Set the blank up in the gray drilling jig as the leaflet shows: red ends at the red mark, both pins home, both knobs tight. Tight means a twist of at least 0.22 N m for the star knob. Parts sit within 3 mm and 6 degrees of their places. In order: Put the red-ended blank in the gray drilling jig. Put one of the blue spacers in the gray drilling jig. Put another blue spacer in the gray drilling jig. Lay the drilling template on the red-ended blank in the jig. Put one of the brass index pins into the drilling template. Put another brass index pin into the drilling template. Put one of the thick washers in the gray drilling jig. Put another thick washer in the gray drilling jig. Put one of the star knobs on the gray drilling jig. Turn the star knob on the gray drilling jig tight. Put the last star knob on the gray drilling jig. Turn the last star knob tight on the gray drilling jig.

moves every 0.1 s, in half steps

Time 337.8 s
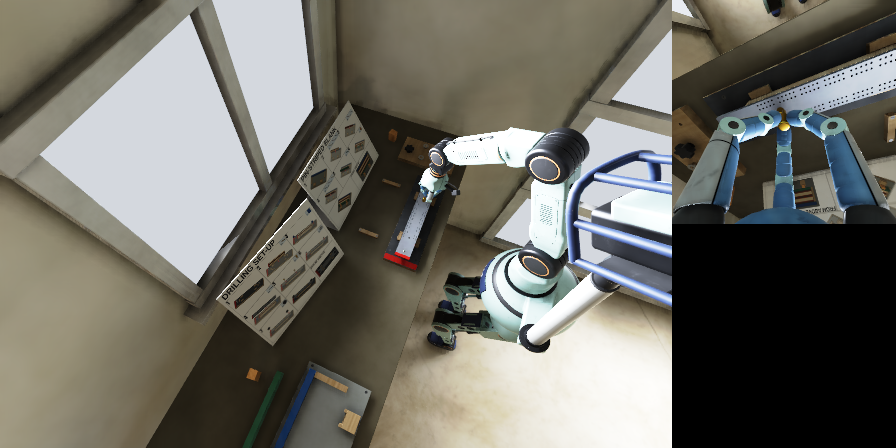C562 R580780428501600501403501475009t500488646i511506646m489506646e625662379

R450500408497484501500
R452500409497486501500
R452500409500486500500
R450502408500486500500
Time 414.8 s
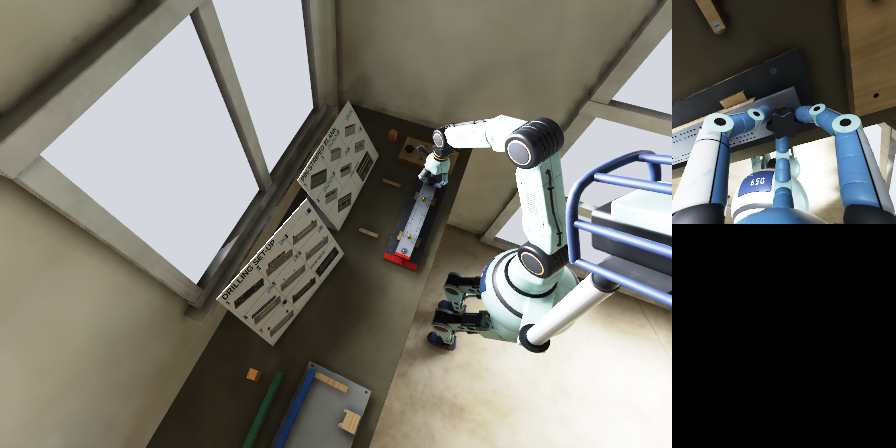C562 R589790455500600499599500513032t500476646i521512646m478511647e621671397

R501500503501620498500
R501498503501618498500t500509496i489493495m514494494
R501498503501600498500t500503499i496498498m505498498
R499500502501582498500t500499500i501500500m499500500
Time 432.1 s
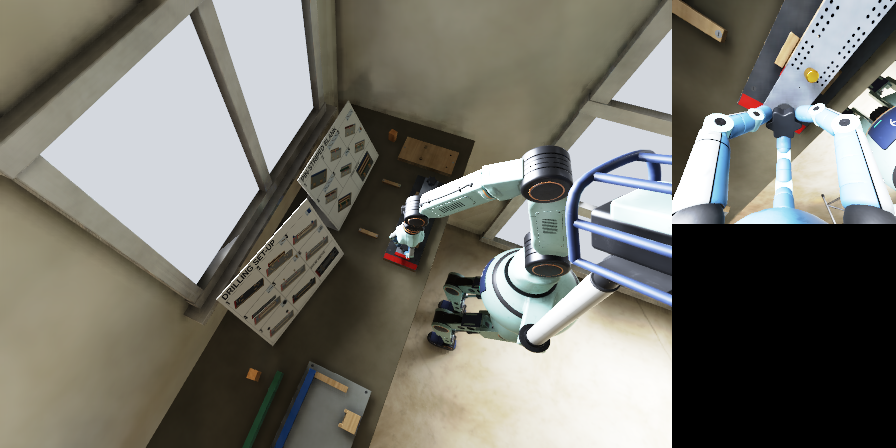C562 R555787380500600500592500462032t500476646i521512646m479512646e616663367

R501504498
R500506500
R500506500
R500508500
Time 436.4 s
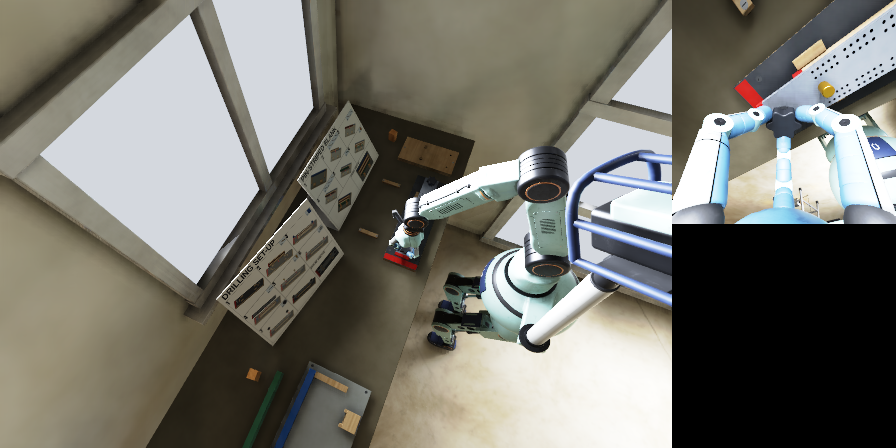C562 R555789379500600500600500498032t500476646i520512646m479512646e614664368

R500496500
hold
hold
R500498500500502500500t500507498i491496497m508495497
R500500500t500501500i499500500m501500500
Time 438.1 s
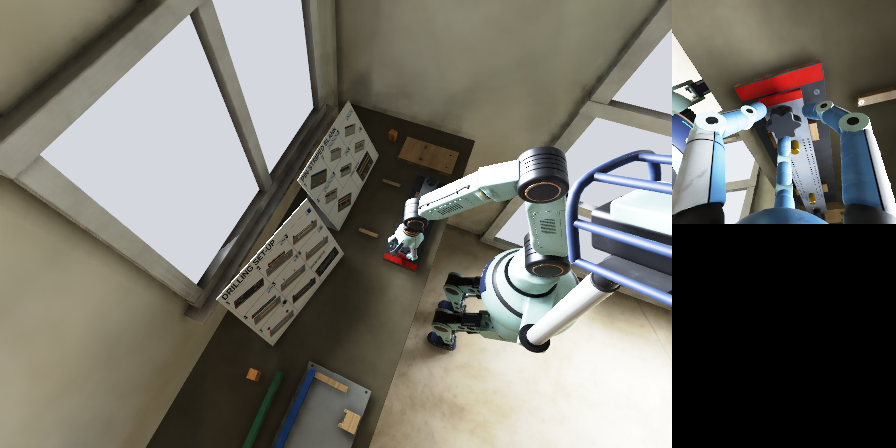C562 R555789379500600500456500590048t500468647i528516647m473516647e614664367

R500500500498380499500
R500500500497382501500
R500500500497382501500
R500500500498382499500
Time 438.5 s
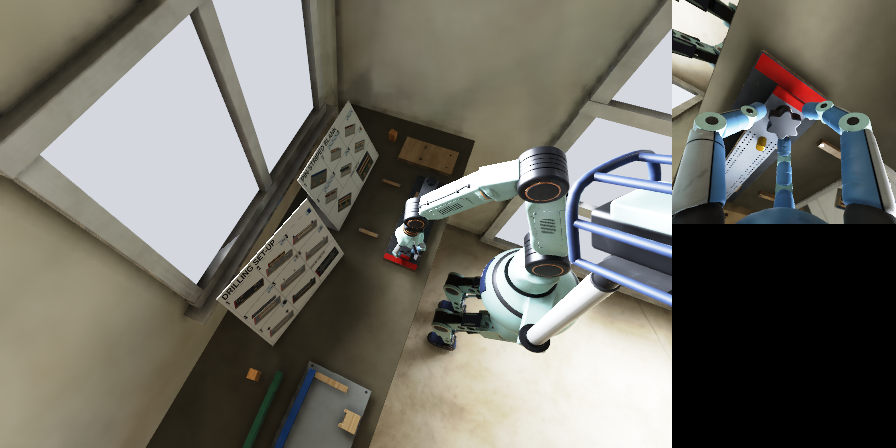C562 R555789379500600500402500521048t500468647i528516647m473516647e614664368

R500500500500378500500
R500500500500382500500
R500500500498380499500
R500500500498380499500
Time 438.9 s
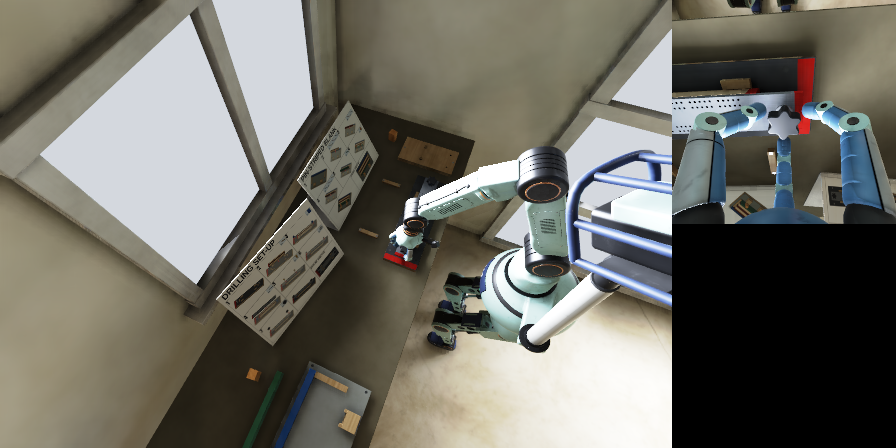C562 R555789379500600500422500437048t500468647i528516647m473516647e614664368

R500500500498380499500
R500500500500380500500
R500500500499380502500
R500500500497384501500t500505500i495497500m505497500
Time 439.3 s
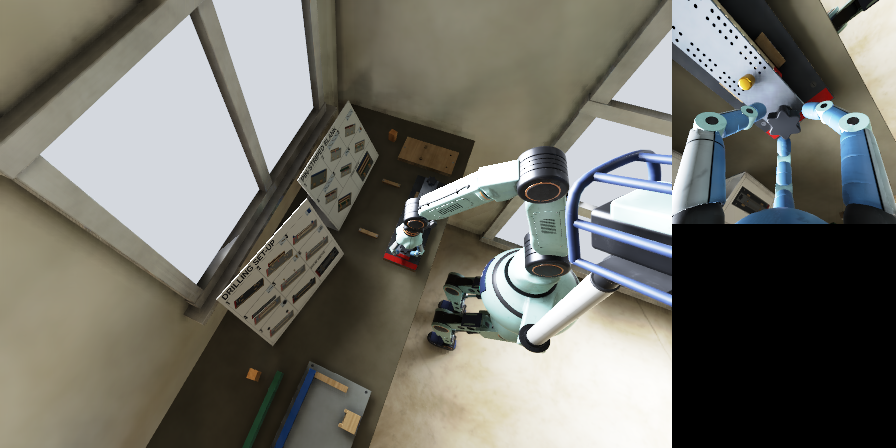C562 R555789379500600500501500400047t500469647i528516647m473516647e614664367

R500500500498396499500
R500500500500420500500t500505500i495497500m505497500
R500500500500452500500t500505500i495497500m505497500
Rt500505500i495497500m505497500
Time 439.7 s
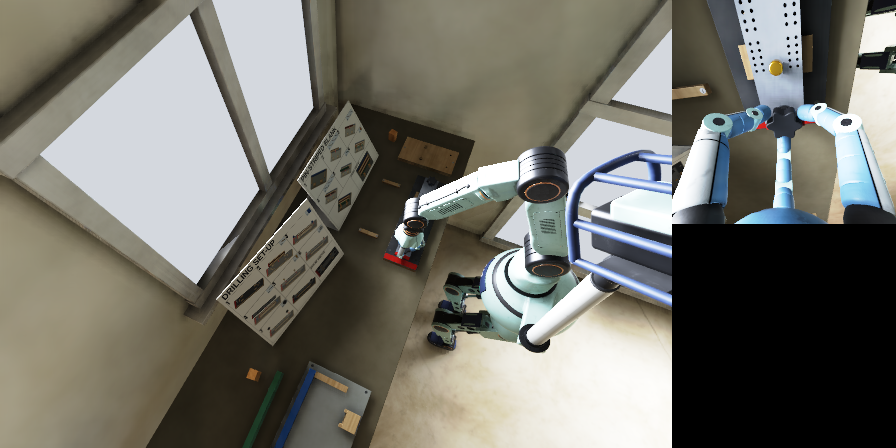C562 R555789379500600500548500413035t500475647i522513647m478513647e614664368

Rt500501500i498499499m502499499
Rt500505497i493495496m508496496
R500500500500508500500t500510495i487491493m515492493
R500500500500550500500t500513494i483489491m518490491
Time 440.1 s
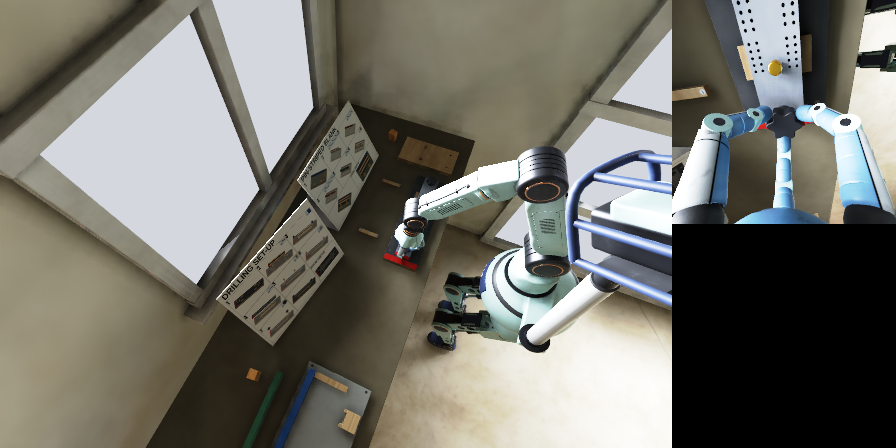C562 R555790379500600500542500409032t500476646i522512646m479512647e614664368

R500500500502594501500i483490492
R500500500502616501500i483491492m516490492
R500498500502620501500
R500498500501618498500i483492492
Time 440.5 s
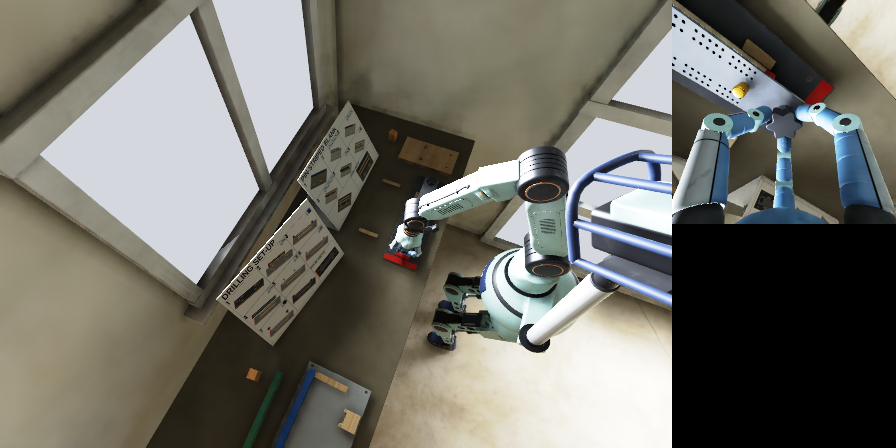C562 R555790379500600500460500408032t500476646i522512646m480512646e614664367

R500500500501620498500
R500500500502622501500
R500498500502620501500
R500498500500616500500
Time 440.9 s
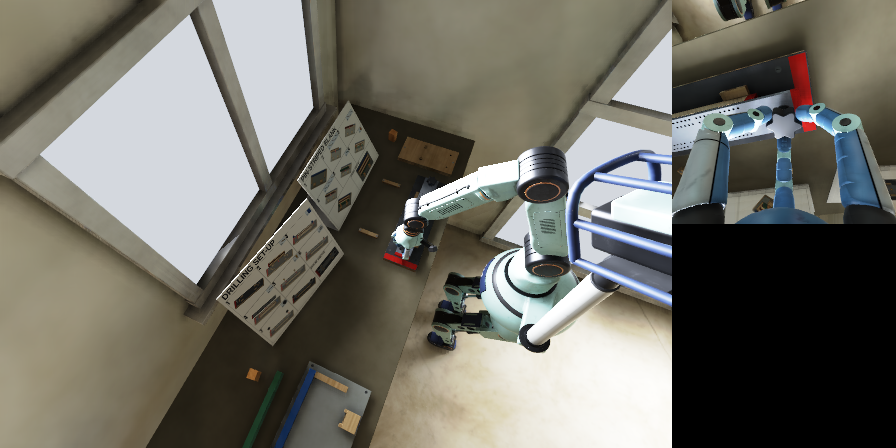C562 R555790379500600500403500474032t500476646i521512646m480512646e614664368

R500500500500620500500
R500498500503622499500
R500498500503620499500
R500500500502620501500
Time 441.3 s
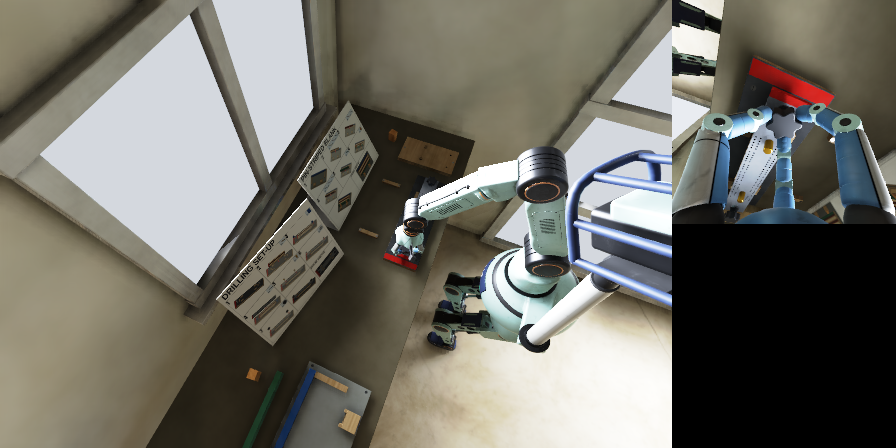C562 R555790379500600500421500561032t500476646i521512646m480512646e614664368

R500498500502620501500
R500498500500618500500
R500500500500620500500
R500498500502620501500
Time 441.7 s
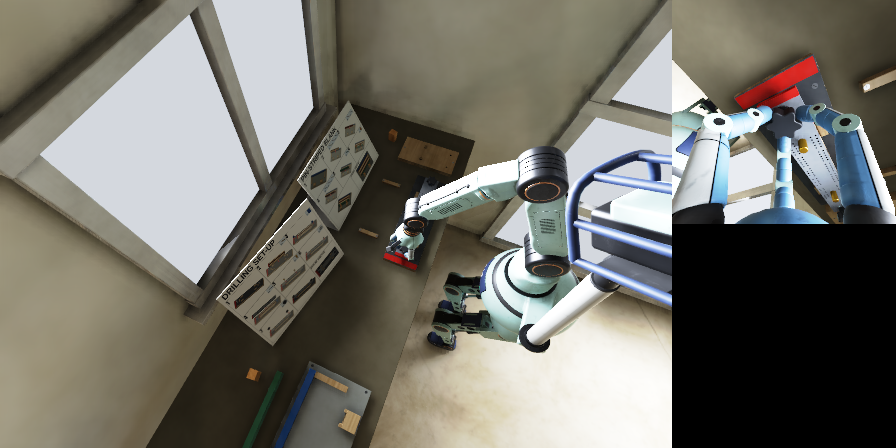C562 R555790379500600500497500600032t500476646i521512646m480512646e614664368

R500498500503618499500
R499500502501620498500
R499500502500620500500
R500498500502620501500
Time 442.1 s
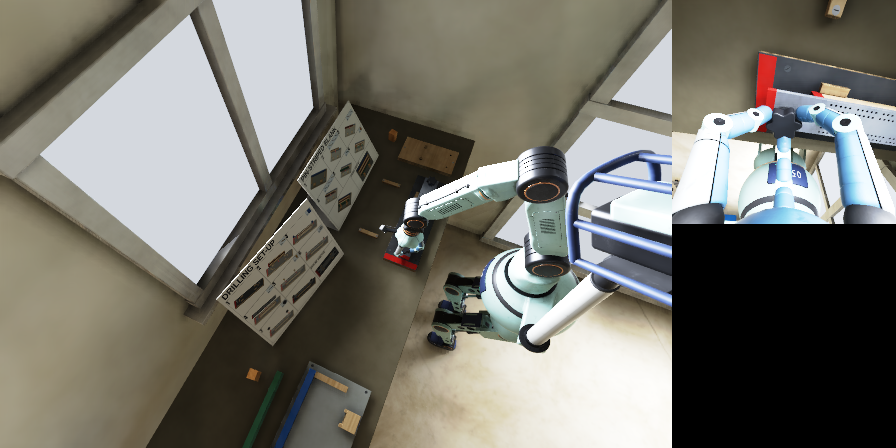C562 R555790379500600500577501564032t500476646i521512646m479512647e614664368

R500498500503616499500t500510496i487494495m512492494
R499500502503602499500t500503499i496498499m504497499
R499500502500584500500t500499500i501500500m499500500
R500500500500548500500t500497500i503501500m498501500
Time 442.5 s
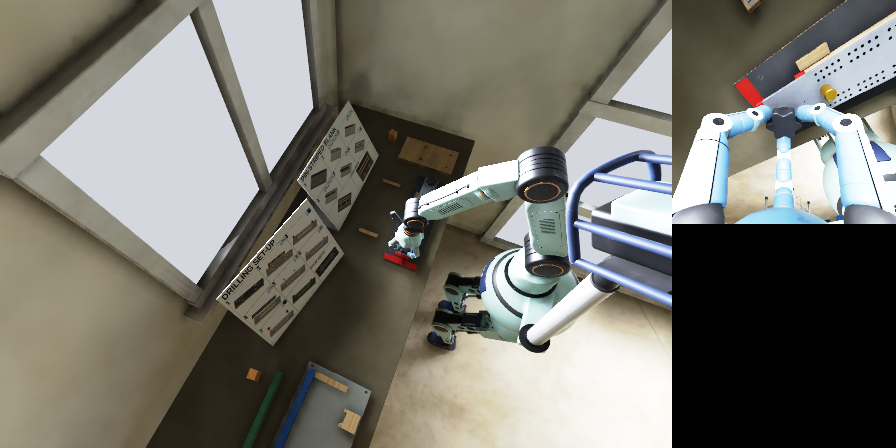C562 R555790379500600500600500500035t500475646i522513647m478513647e614664368

Rt500495500i504502500m496502500
R500500500t500494500i505503500m494503499
R500500500500500500500t500496500m496503499
R500500500500492500500m498502500
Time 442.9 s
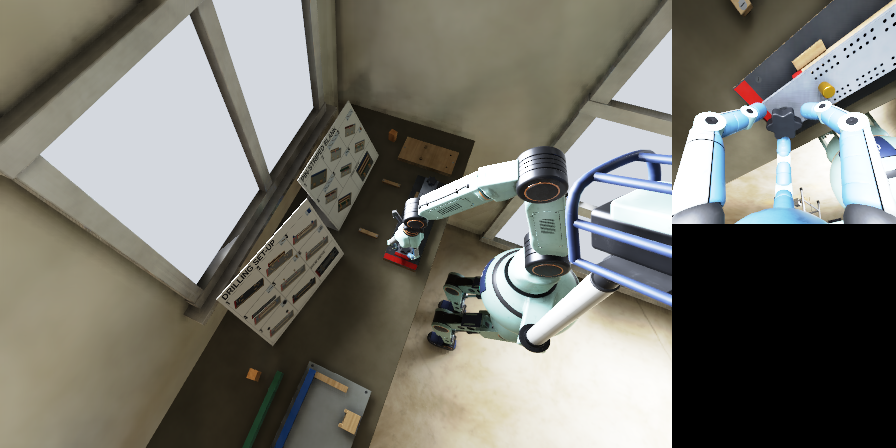C562 R555790379500600500600500498046t500469646i527515646m473516646e614664368

R500500500500450500500
R500500500500406500500
R500500500498386499500
R500500500498382499500
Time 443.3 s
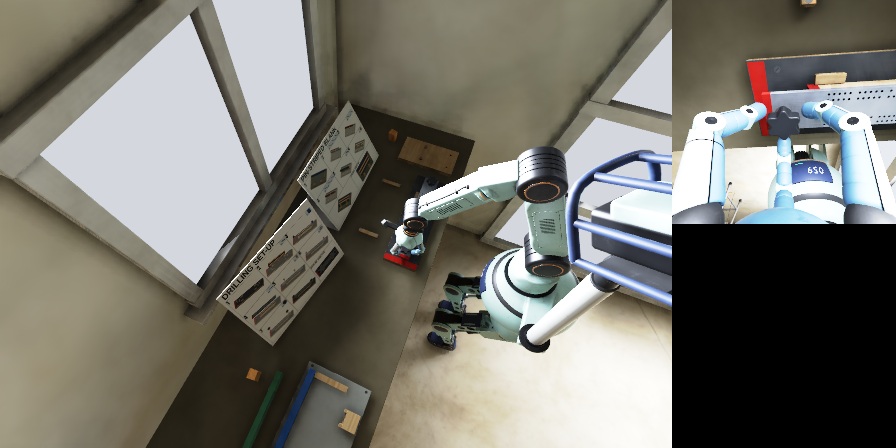C562 R555790379500600500578500563047t500469646i527515646m472516647e614664368

R500500500497380501500
R500500500497380501500
R500500500498378499500
R500500500498382499500
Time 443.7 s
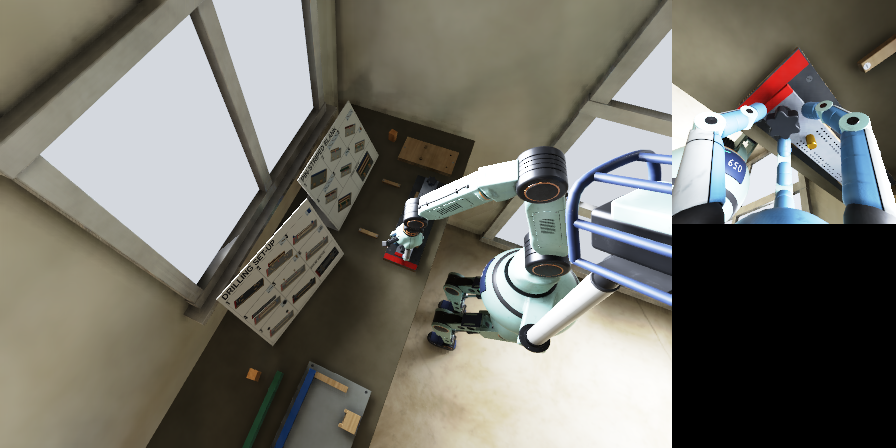C562 R555790379500600500499500600047t500469646i527515646m472516647e614664368

R500500500497380501500
R500500500497382501500
R500500500500378500500
R500500500500380500500
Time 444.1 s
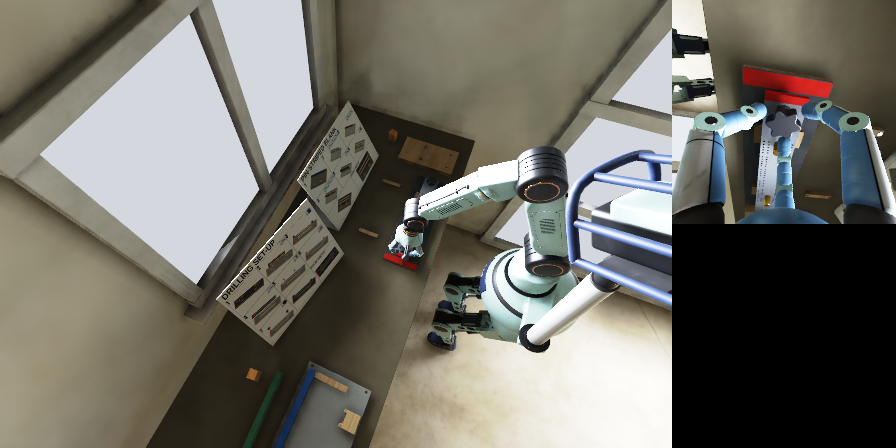C562 R555790379500600500421500561047t500469646i527515646m472516647e614664368

R500500500498380499500
R500500500498382499500
R500500500497380501500
R500500500497380501500
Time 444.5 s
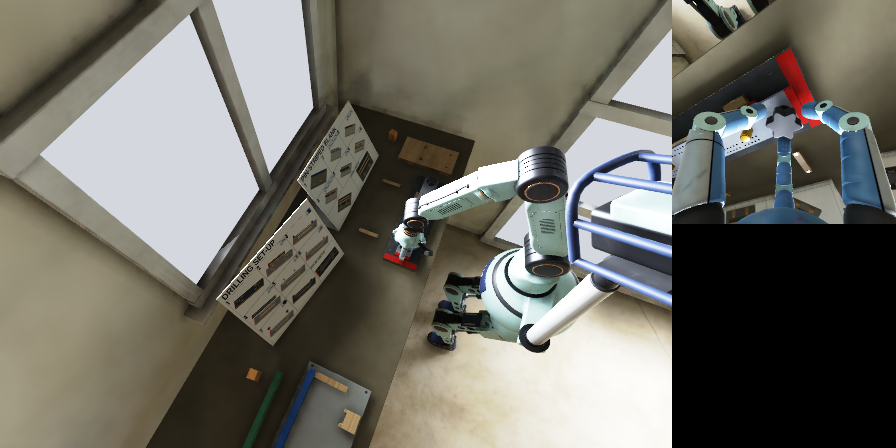C562 R555790379500600500403500477047t500469646i527515646m472516647e614664368

R500500500500382500500
R500500500500382500500
R500500500498382499500
R500500500498382499500
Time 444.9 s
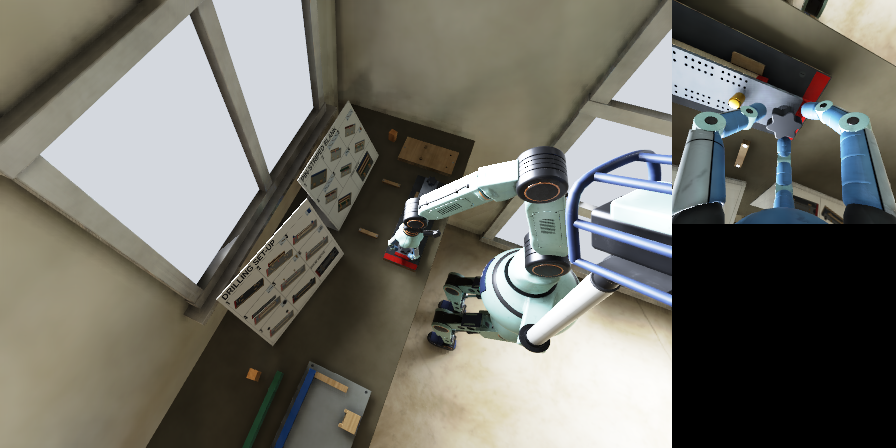C562 R555790379500600500457500409047t500469646i527515646m472516647e614664368

R500500500500384500500
R500500500499384502500t500504500i496498500m505497500
R500500500497396501500
R500500500500416500500t500504500i496498500
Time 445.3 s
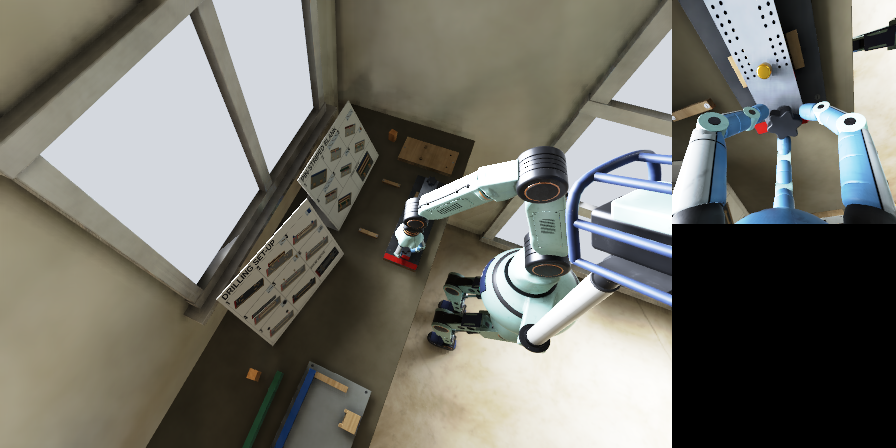C562 R555790379500600500536500407040t500472646i524514647m476514647e614664368

R500500500500454500500t500504501i496498500m505497500
R500500500500486500500t500504501i496498500m505497500
Rt500505500i496498500m502498500
Rt500503499i497498499m504497498
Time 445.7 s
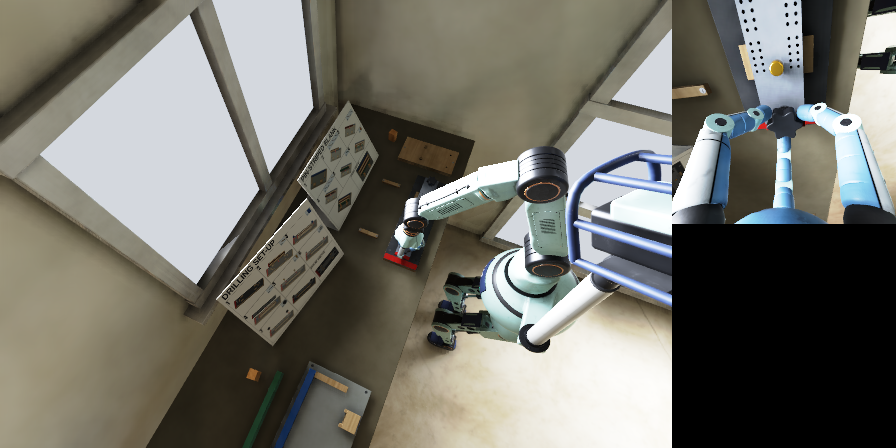C562 R555790379500600500548500412035t500475647i522513647m478513648e614664368

R500500500500508500500t500507497i491494496m511494495
R500500500500550500500t500511495i485491493m517490492
R500500500500594500500t500509496i488493494m513492494
R500500500503614499500t500509496i487494494
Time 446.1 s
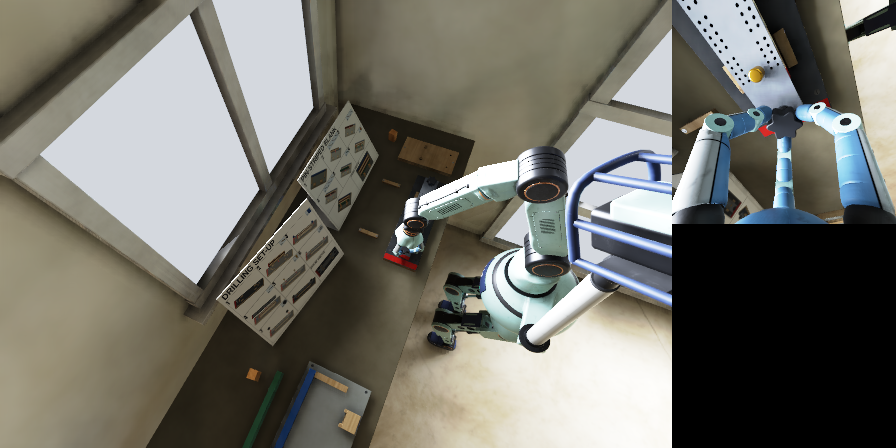C562 R555790379500600500503500400032t500476646i522512646m480513647e614664368

R500500500503620499500t500511495i485493493m514491493
R500498500500620500500t500512495i484492493m516490492
R500498500500618500500t500513495i483492492m516490492
R500500500502620501500
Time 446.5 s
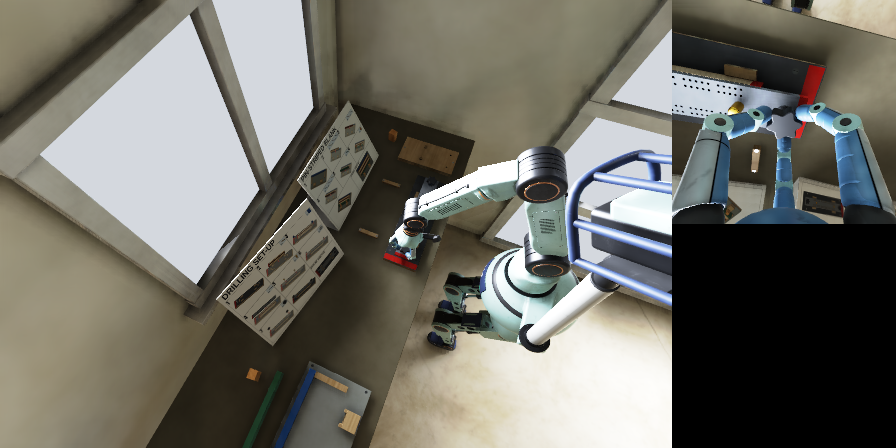C562 R555790379500600500424500436032t500476646i522512646m480512647e614664368

R500498500503620499500
R500498500501618498500
R500500500500618500500
R500498500502620501500
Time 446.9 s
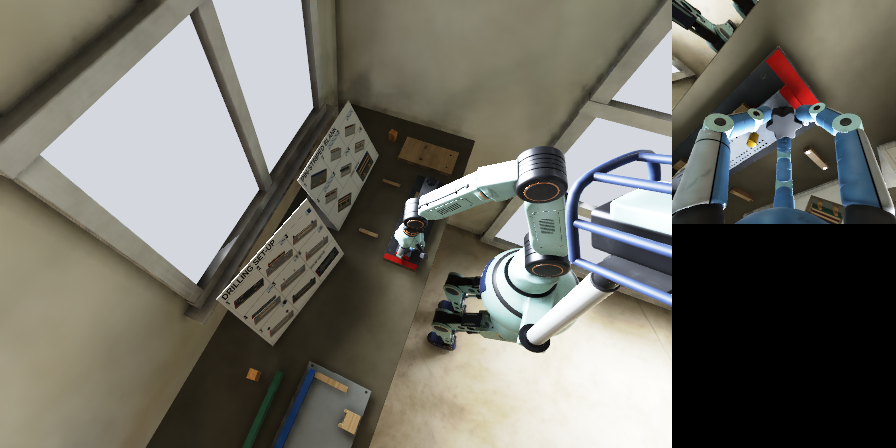C562 R555790379500600500402500520032t500476646i521512646m480512647e614664368

R500498500502622501500
R500500500502618501500
R500498500502618501500
R500498500501618498500
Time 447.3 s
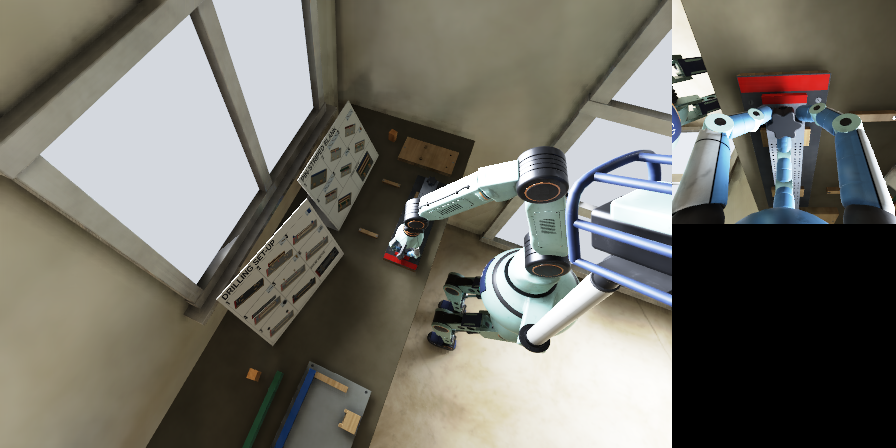C562 R555790379500600500455500589032t500476646i521512646m479512647e614664368

R499500502500618500500
R499500502502618501500
R500498500503620499500
R499498502501618498500
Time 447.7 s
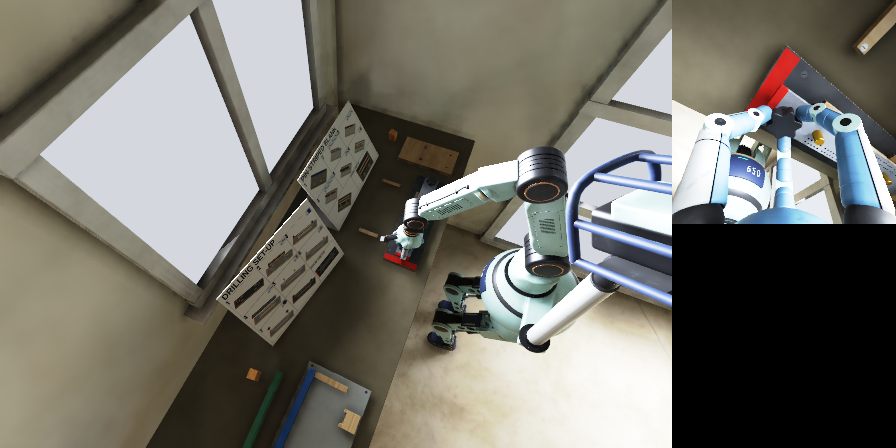C562 R555790379500600500542500591032t500476646i521512646m479512647e614665368

R499500502502618501500
R500500500502618501500
R500498500502618501500t500510496i488495495m513493494
R499498502503602499500t500503499i496498499m504497499
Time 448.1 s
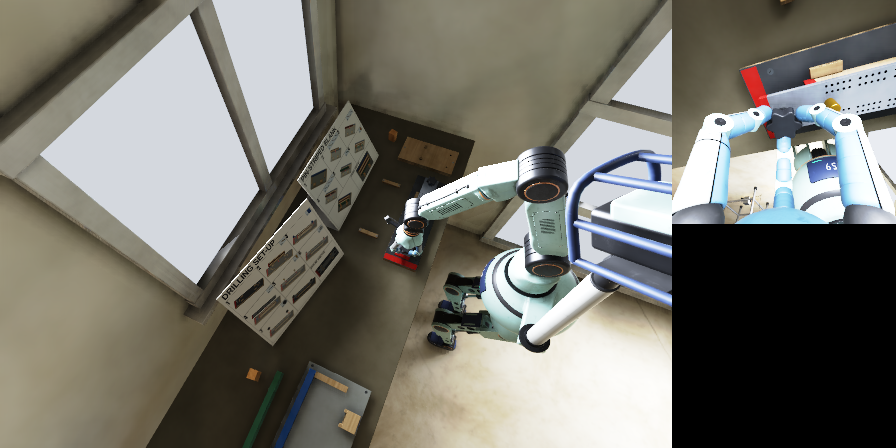C562 R555790379499600500596501526032t500476646i521512646m479512647e614664368

R500500500501580498500t500499500i501500500m499500500
R500500500500546500500t500497500i503501500m498501500
R499500502500516500500t500495500i504502500m496502500
R500500500t500493500i505504500m494503499
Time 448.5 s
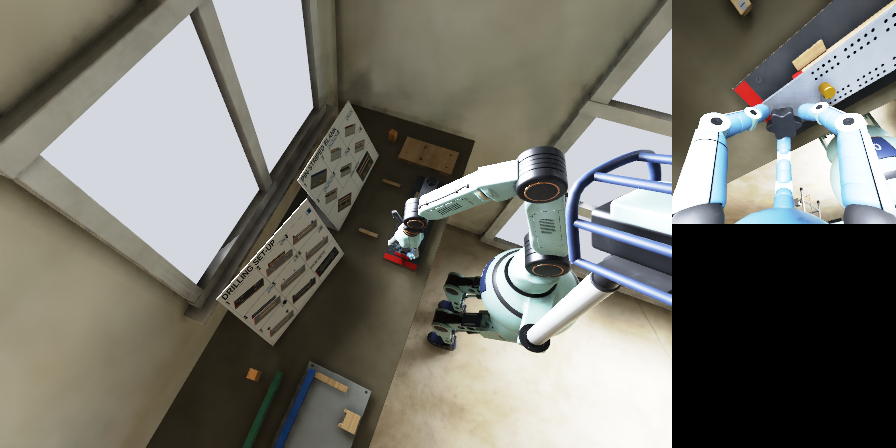C562 R555790379500600500600500498041t500472647i525514646m475514647e614665368

Rt500496500i503503500
Rm498501500
R500500500500492500500
R500500500500450500500
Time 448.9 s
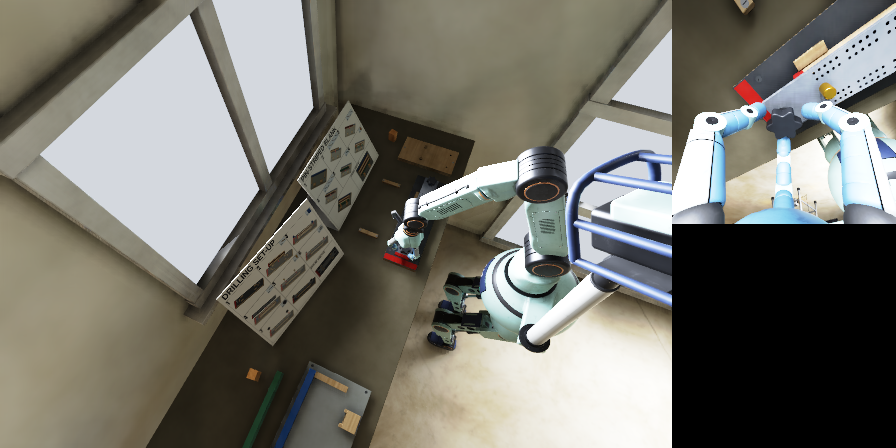C562 R555790379500600500600500504047t500469647i527516646m472516647e614665368

R500500500500406500500
R500500500498384499500
R500500500498380499500
R500500500497380501500
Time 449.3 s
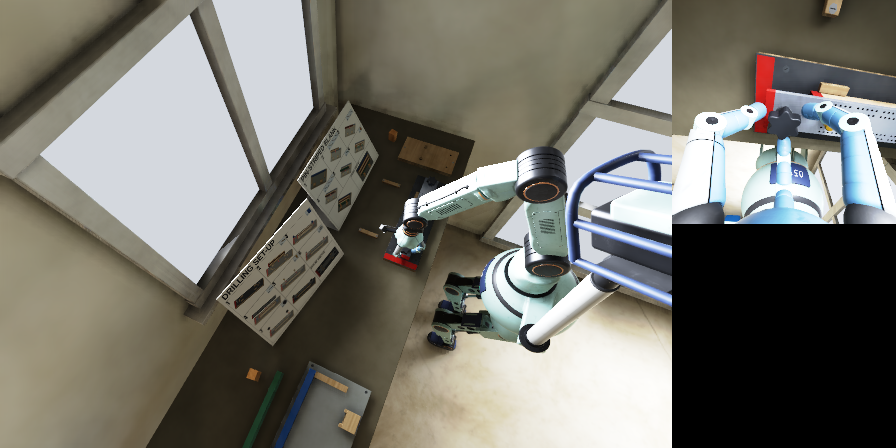C562 R555790379500600500562500579047t500469647i527516646m472516647e613665368

R500500500497378501500
R500500500497382501500
R500500500500382500500
R500500500500380500500
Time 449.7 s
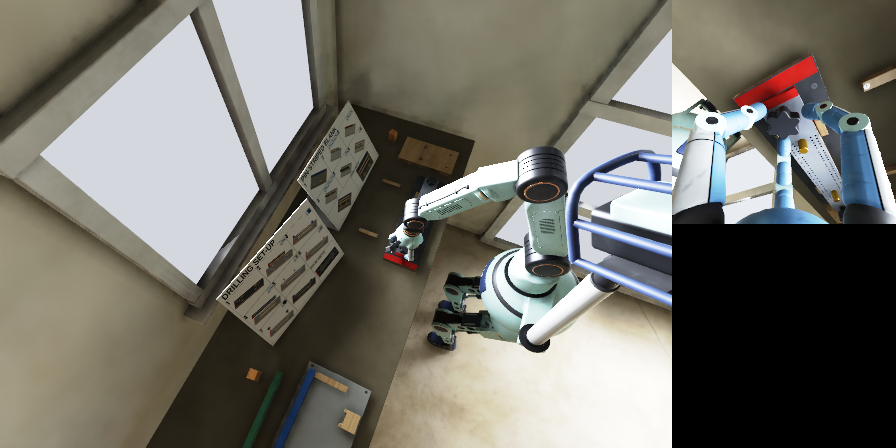C562 R555790379500600500477500597047t500469647i527516646m472516647e614664368

R500500500498382499500
R500500500498380499500
R500500500497380501500
R500500500497382501500
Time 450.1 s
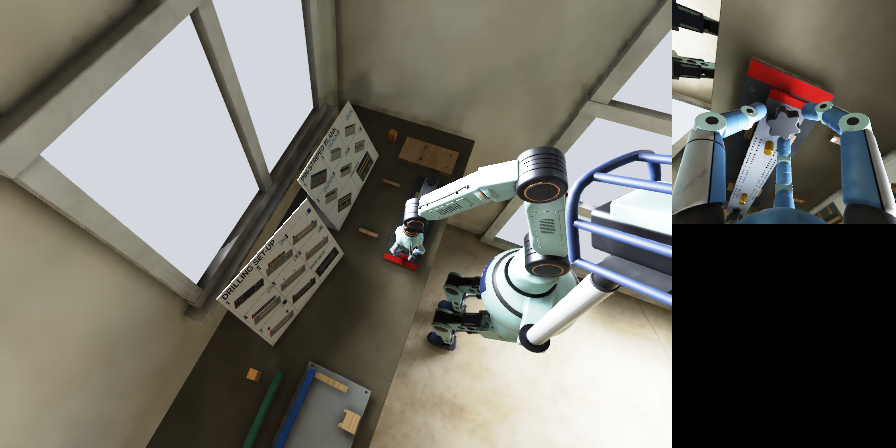C562 R555790379500600500410500543047t500469647i527516646m472516647e614664368

R500500500498380499500
R500500500500382500500
R500500500500382500500
R500500500498380499500
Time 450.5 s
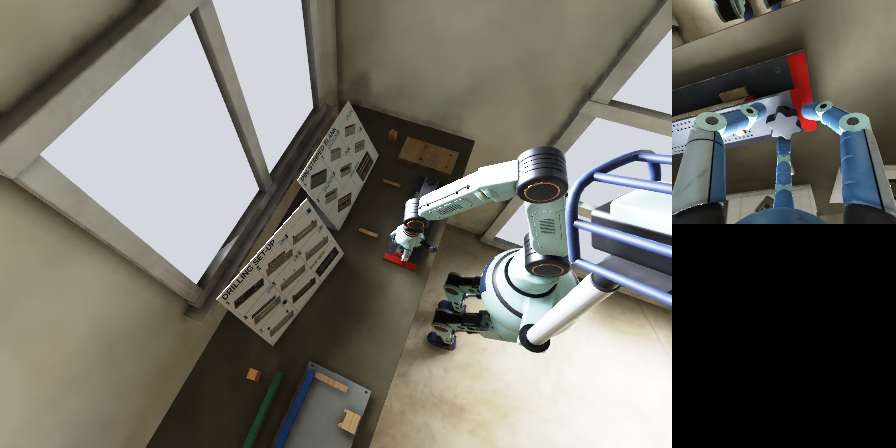C562 R555790379500600500410500456047t500469647i527516646m472516647e614664368

R500500500498382499500
R500500500498380499500
R500500500500380500500
R500500500499380502500
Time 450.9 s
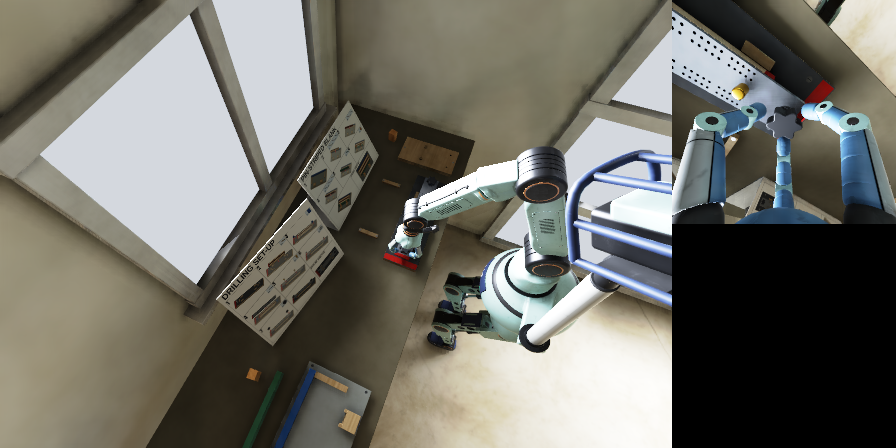C562 R555790379500600500479500402047t500469647i527516646m472516647e614665368

R500500500497384501500t500505500i496497500m505497500
R500500500498400499500
R500500500500420500500t500505500m505497500
R500500500500452500500t500505500i496498500m506497500
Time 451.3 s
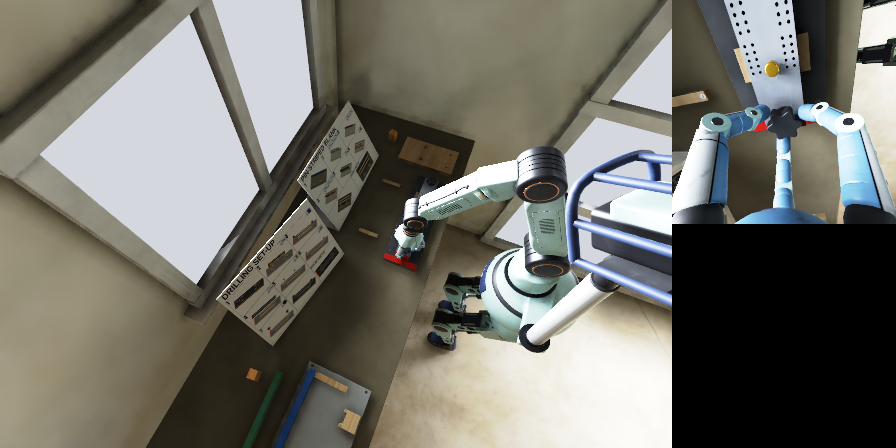C562 R555790379500600500546500411037t500474647i523514646m477513647e614665368

R500500500500484500500t500505500i496498500
Rt500501500i500499500m502499499
Rt500505498i494496497m508496496
R500500500500508500500t500510496i487492494m515492493
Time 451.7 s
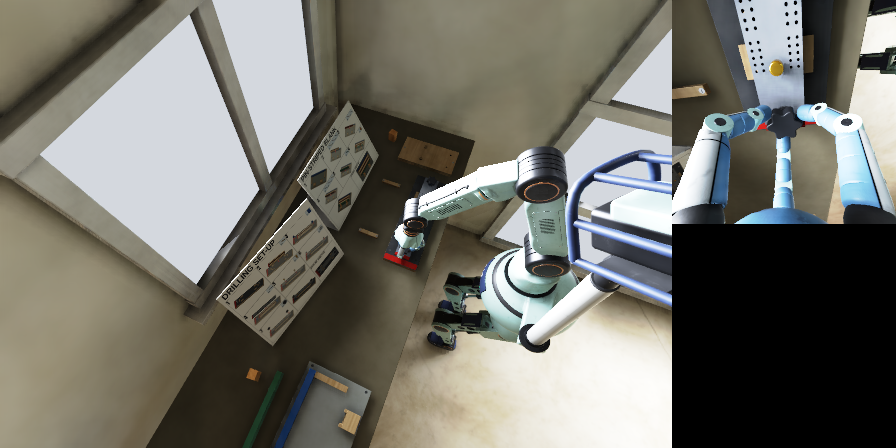C562 R555790379500600500548500412034t500475647i522513646m478512647e614665368

R500500500500550500500t500514494i483490492m519490491
R500500500502594501500t500511495i486492494m515491493
R502500501502616501500t500509496i488494495m513492494
R500498500500620500500t500511496i486493494m514491493
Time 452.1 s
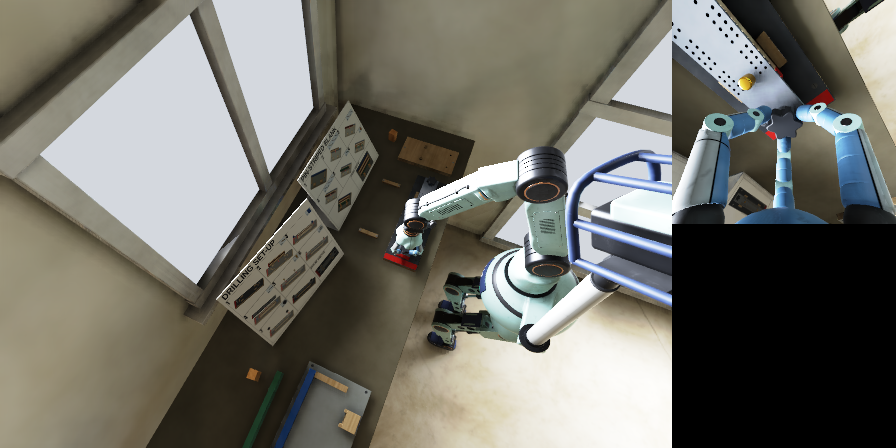C562 R555790379499600500481500402033t500476646i522512646m479512647e614664368

R500498500501620498500t500512495i485492493m516490492
R500500500503620499500t500513495i484492493m517490492
R500500500502620501500
R500498500502622501500m516490492
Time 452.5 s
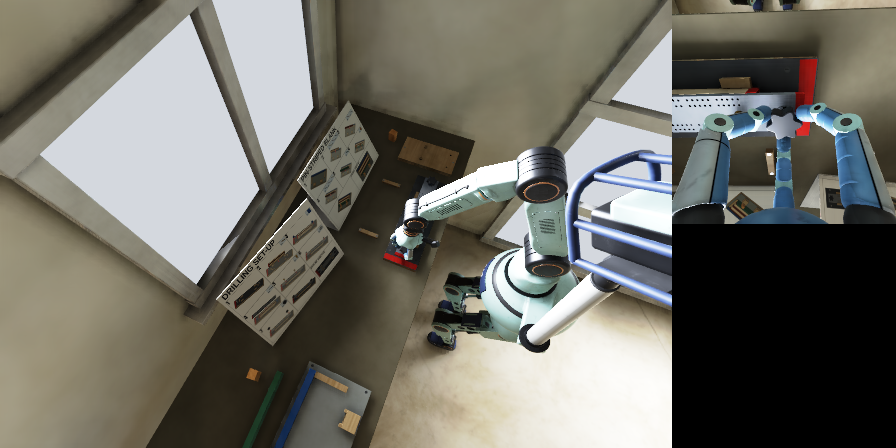C562 R555790379500600500411500454032t500476646i522512646m479512647e614665368

R500498500500622500500
R500500500500620500500
R500500500502618501500
R500498500503618499500
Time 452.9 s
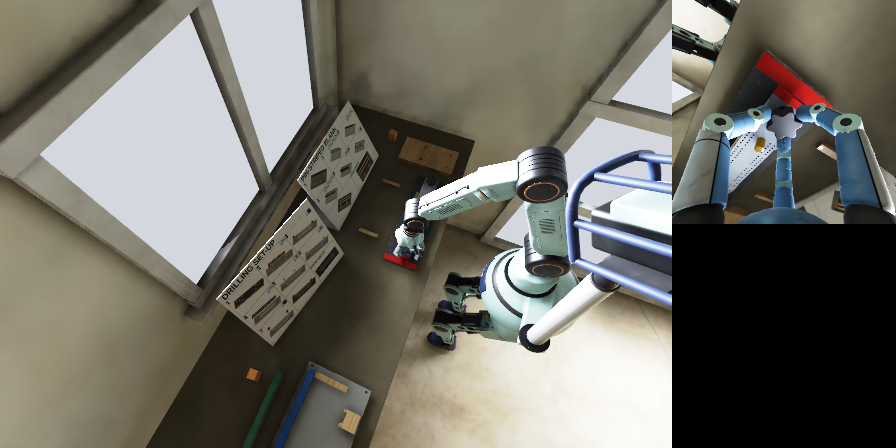C562 R555790379500600500409500541032t500476647i522512646m479511647e614665368

R500498500501620498500
R500500500500618500500
R500500500502620501500
R500498500503622499500
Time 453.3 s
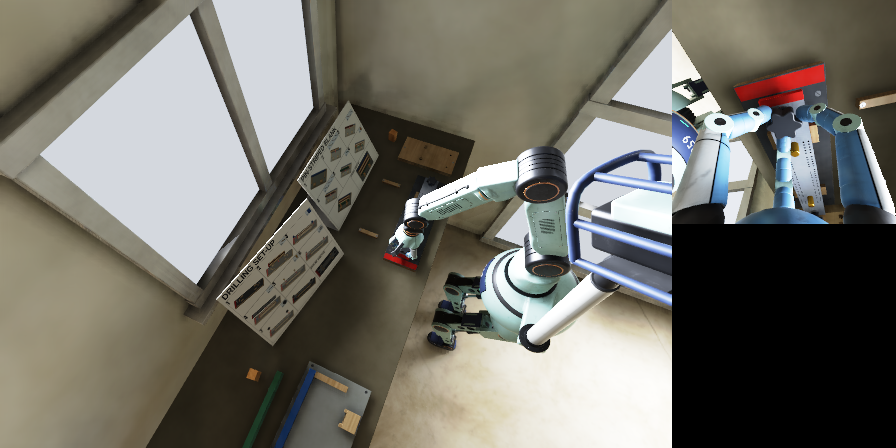C562 R555790379500600500475500597032t500476647i521512646m479511647e614665368

R498498499503620499500
R499500502502618501500
R499500502502620501500
R500498500500618500500
